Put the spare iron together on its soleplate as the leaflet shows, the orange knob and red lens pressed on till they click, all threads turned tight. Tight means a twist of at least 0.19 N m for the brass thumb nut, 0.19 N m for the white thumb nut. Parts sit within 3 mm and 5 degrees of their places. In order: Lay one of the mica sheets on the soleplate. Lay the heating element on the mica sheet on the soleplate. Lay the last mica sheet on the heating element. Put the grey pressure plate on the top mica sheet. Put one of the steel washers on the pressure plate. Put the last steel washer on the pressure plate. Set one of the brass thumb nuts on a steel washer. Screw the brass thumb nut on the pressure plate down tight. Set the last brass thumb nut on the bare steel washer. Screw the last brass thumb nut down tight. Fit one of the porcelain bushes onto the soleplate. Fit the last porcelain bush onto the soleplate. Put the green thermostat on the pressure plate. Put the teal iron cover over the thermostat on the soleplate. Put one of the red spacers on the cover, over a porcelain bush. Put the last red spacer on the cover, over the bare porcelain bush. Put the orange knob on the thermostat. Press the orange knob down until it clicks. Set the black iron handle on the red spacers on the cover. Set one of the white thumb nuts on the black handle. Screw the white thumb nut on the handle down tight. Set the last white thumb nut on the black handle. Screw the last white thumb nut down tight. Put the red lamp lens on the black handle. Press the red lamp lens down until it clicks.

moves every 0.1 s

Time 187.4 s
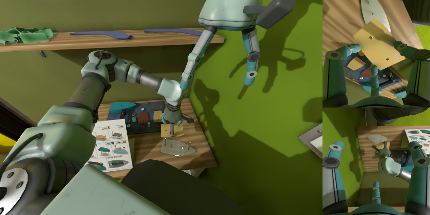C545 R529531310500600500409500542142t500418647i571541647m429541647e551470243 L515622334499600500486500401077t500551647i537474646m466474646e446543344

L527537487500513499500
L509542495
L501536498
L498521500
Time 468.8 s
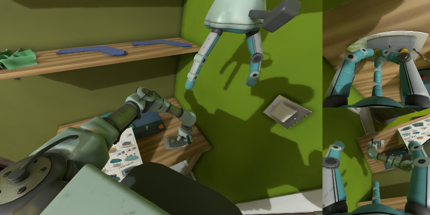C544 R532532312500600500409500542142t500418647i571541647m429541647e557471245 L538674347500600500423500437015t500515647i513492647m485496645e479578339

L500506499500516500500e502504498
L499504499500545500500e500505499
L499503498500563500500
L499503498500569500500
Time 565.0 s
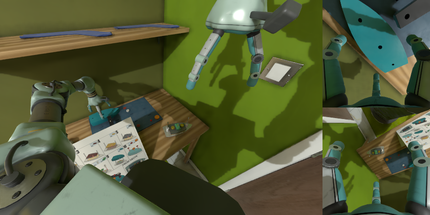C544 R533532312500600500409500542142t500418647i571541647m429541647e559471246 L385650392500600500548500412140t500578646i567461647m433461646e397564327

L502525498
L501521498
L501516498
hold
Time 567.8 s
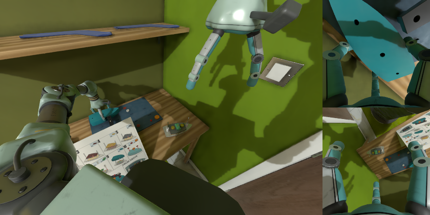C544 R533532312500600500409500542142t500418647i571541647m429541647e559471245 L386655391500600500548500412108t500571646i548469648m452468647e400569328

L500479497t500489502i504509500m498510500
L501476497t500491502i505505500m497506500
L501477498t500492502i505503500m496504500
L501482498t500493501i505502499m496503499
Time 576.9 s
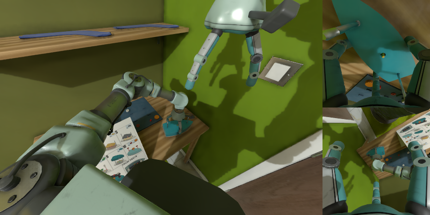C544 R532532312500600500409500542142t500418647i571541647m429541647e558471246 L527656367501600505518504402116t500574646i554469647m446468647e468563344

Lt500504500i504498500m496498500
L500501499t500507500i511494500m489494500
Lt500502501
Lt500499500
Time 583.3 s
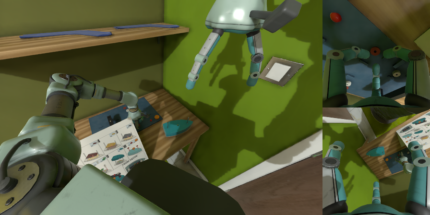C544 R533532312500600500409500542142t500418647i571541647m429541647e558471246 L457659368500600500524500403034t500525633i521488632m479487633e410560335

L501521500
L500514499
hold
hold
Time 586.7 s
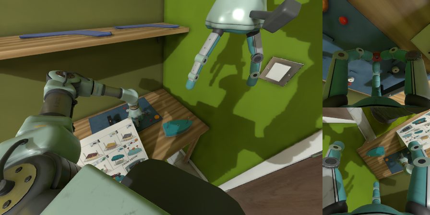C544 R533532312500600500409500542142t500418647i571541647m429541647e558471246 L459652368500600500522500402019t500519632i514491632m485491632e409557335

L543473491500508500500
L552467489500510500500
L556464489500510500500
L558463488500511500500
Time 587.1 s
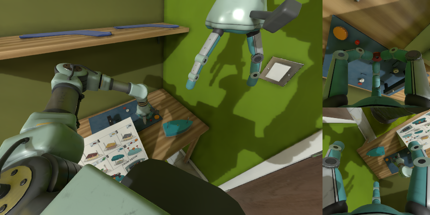C544 R533532312500600500409500542142t500418647i571541647m429541647e558471246 L476642365500600500512500401019t500519632i515492632m485491633e418551339

L558463488500511500500
L558463488499511500500e547474511
L558463488499511500500
L558468488500511500500
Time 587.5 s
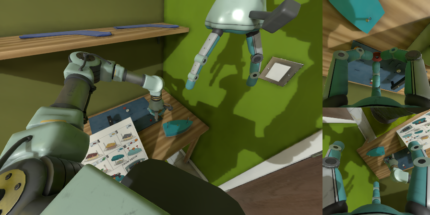C544 R533532312500600500409500542142t500418647i571541647m429541647e558471246 L496629362500600500498500400019t500519632i515492632m485491633e434543343

L555477488500511500500
L540502491
L523524495500504499500
L507537497
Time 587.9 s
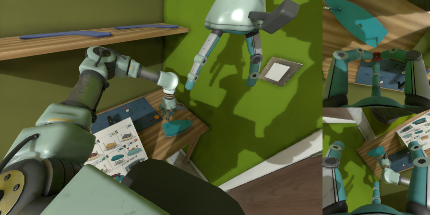C544 R532532312500600500409500542142t500418647i571541647m429541647e557471246 L510626359500600500489500401019t500519632i515492632m485491633e447542345

L502532498
L500519499m504505497
hold
hold
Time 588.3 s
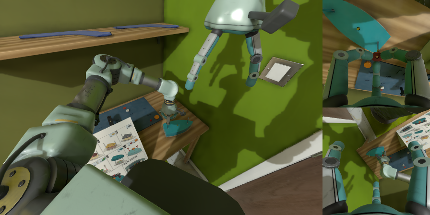C544 R532532312500600500409500542142t500418647i571541647m429541647e558471245 L511635358501600500488500401019t500519632i515492632m485492633e448547346

L500501498
hold
hold
L499505497500500501500
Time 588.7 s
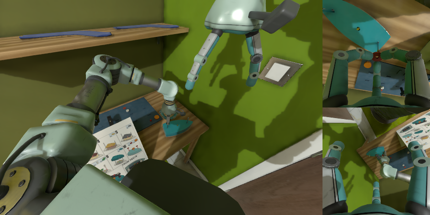C544 R532532312500600500409500542142t500418647i571541647m429541647e558471246 L511635359501600500488500401019t500519632i515492632m484493632e448547346

L499509496
L499512495
L500512495
L500510497i496504497m506502497
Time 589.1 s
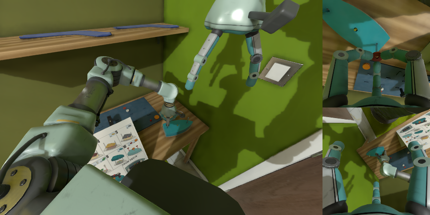C544 R532532312500600500409500542142t500418647i571541647m429541647e558471246 L511638357500600500488500401019t500519632i515492632m484493632e449549346

L500507498
L500506498
hold
hold
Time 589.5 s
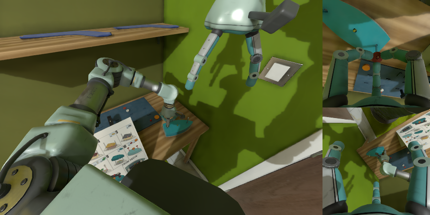C544 R532532312500600500409500542142t500418647i571541647m429541647e558471246 L511639358500600500488500401019t500519632i515493632m486493631e449550346

Lm503502499
hold
hold
L500508498
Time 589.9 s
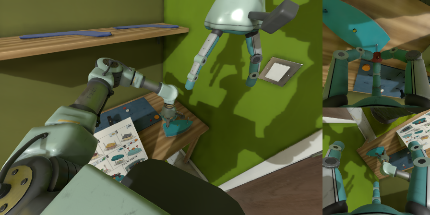C544 R532532312500600500409500542142t500418647i571541647m429541647e558471246 L511640358500600500488500401018t500519633i515493632m486493631e449550346

L500514498
L499522498m502501500
L499527499t500496498i494501498m504501499
L500528500t500498500i496500499
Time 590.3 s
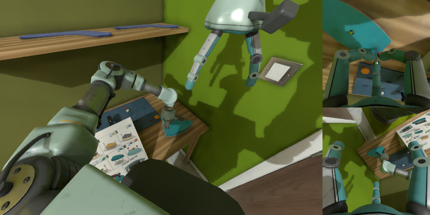C544 R532532312500600500409500542142t500418647i571541647m429541647e558471246 L510645357500600499488499401011t500515630i511495630m489494630e450554346

L501528499i497500499m503501499
L501525498t500499502i500499503m500500503
L501519498t500497502i499501503m497498503
L500511498t500496501
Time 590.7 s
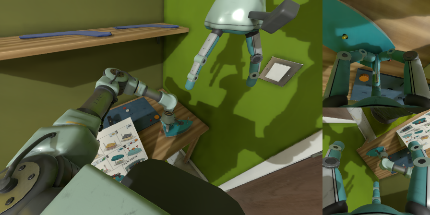C544 R532532312500600500409500542142t500418647i571541647m429541647e558471246 L511654357500600499488499401009t500513632i509494632m489494632e451560346

L500505499t500496501i497502501
Lt500495500i496502500
Lt500495500i496502500
Lt500508500i508495500m498499500
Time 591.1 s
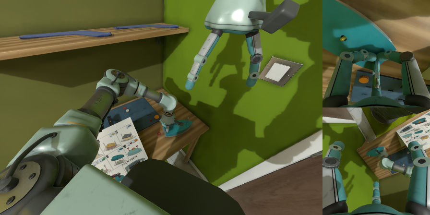C544 R532532312500600500409500542142t500418647i571541647m429541647e558471246 L511655357500600500488500401005t500508633i507496633m487493633e451561346

Lt500520500i518490499m491495500
L500501499t500520500i519489498
Lt500510500i509494500
Lt500503500i502499501
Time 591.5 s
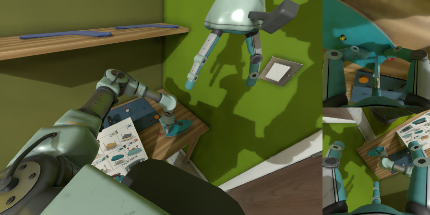C544 R532532312500600500409500542142t500418647i571541647m429541647e558471246 L511655357500600500488500401036t500527633i524486632m480488633e451561346

Li498501501
Lt500503500i500501500
Lt500499500i499501500
L500498499t500497500
L500490499
L500479499
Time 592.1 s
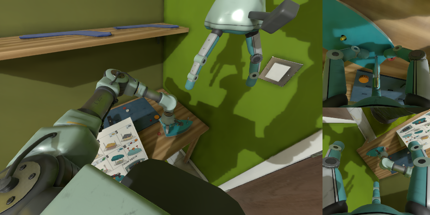C544 R532532312500600500409500542142t500418647i571541647m429541647e558471246 L511654357500600500488500401035t500526633i522488633m479488633e451561346

L501465499
L500457498
L501460498
L500470498
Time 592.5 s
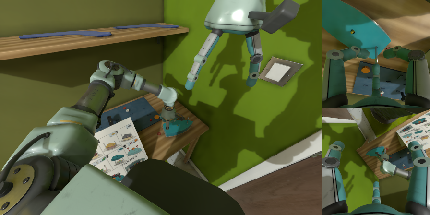C544 R532532312500600500409500542142t500418647i571541647m429541647e558471246 L511641357500600500488500401034t500525633i522488633m479488633e449552346

L500484499
L500494499
hold
hold
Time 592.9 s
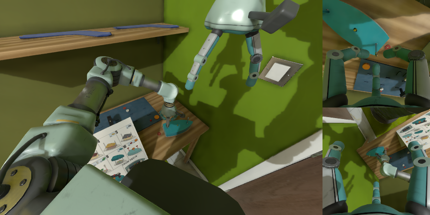C544 R532532312500600500409500542142t500418647i571541647m429541647e558471246 L511637357500600500488500401034t500525633i522488633m479488633e448549346

hold
L500490498
L500479498500501500500
L499465498500504500500
L496460497500510500500
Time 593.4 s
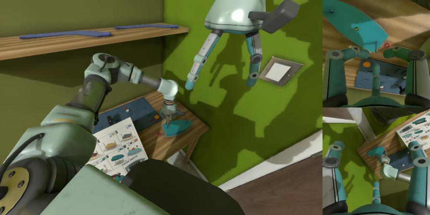C544 R532532312500600500409500542142t500418647i571541647m429541647e558471246 L510631357500600500487500401034t500525633i522488633m479488633e447545345

L491470496500522500500
L485486494500533500500
L481503493500541500500
L480511493500543500500
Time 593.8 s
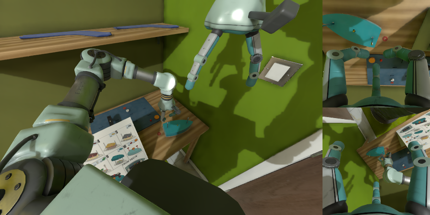C544 R532532312500600500409500542142t500418647i571541647m429541647e558471246 L506624356500600500455500411034t500525633i522488633m479488633e441543345

L481514493500544500500
L481515492500544500500
L481520492500543500500
L483527492501540500500
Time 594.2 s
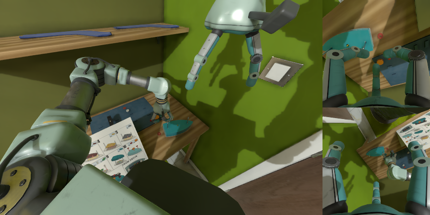C544 R532532312500600500409500542142t500418647i571541647m429541647e558471246 L499629354500600500416500446034t500525633i522488633m479488633e433549344

L487538494501529500500
L493544496500517500500
L498541498
L500532499
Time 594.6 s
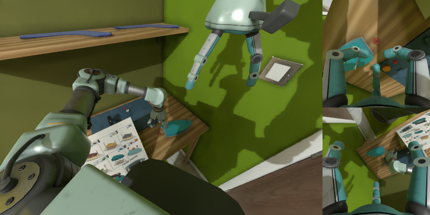C544 R533532312500600500409500542142t500418647i571541647m429541647e558471246 L496643352500600500405500470034t500525633i522488633m479488633e431560343

L501518499
hold
hold
hold
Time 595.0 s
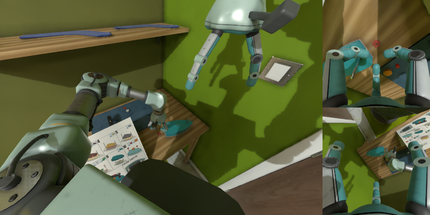C544 R533532312500600500409500542142t500418647i571541647m429541647e558471246 L496647352500600500405500470034t500525633i522488633m479488633e432563343

hold
L500510499
L500520499
L500531498
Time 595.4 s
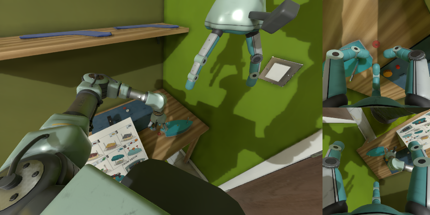C544 R533532312500600500409500542142t500418647i571541647m429541647e558471246 L496650353500600500405500470034t500525633i522488633m479488633e432564343

L500535498501500500500
L500536498
L500534498
L500528499
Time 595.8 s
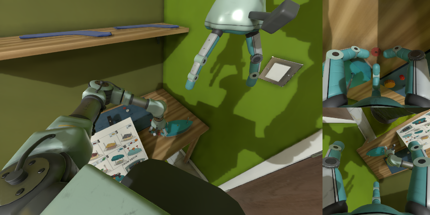C544 R533532312500600500409500542142t500418647i571541647m429541647e558471246 L496662352500600500405500470034t500525633i522488633m479488633e434572343

L500521499
L500512499
hold
hold
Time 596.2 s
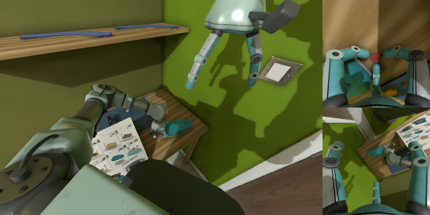C544 R533532312500600500409500542142t500418647i571541647m429541647e558471246 L496667353500600500405500470034t500525632i522488632m479488632e435575342

hold
hold
Lt500496500i496502500m504502500
hold
Li496502500m504502500
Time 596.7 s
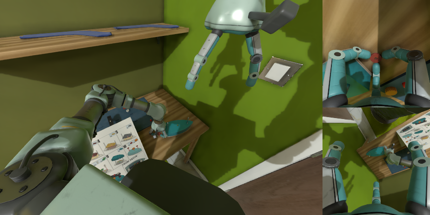C544 R533532312500600500409500542142t500418647i571541647m429541647e558471246 L496667353500600500405500470027t500522632i519489632m482489632e435576342

Lt500497501i496502501m504502501
Lt500497501i496502501m504502501
Lt500497501i496502501m504502501
Lt500496500i500499500m499500500
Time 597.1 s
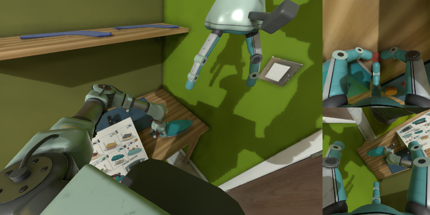C544 R533532312500600500409500542142t500418647i571541647m429541647e558471246 L496667353500600501405501470021t500519633i516491633m485491633e435575342

Lt500500499i498501499m502501499
Lt500499498i496502497m505502497
Lt500499498i495503497m506503497
Lt500498499
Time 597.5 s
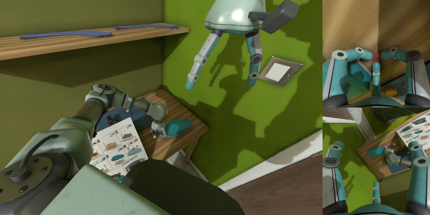C544 R533532312500600500409500542142t500418647i571541647m429541647e558471246 L496667353500600501405500470020t500519632i516492632m485491632e435576342

L500501498i495502498
L500499498m504502498
L500498498
L500495498
L500492498t500497498m505503497
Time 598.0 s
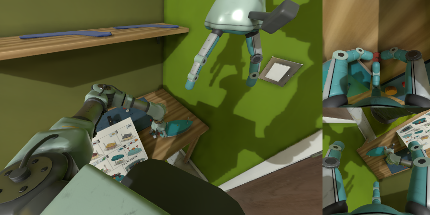C544 R532532312500600500409500542142t500418647i571541647m429541647e558471246 L496666352500600500405500470020t500519632i514492632m485491632e435575342

L500487499
L500482499
L500479499
L500479499
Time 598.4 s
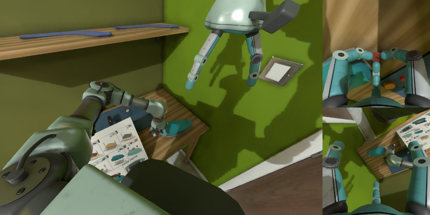C544 R533532312500600500409500542142t500418647i571541647m429541647e558471246 L496661352500600500405500470020t500519632i515492632m485491632e433572343

L500483499
hold
hold
hold
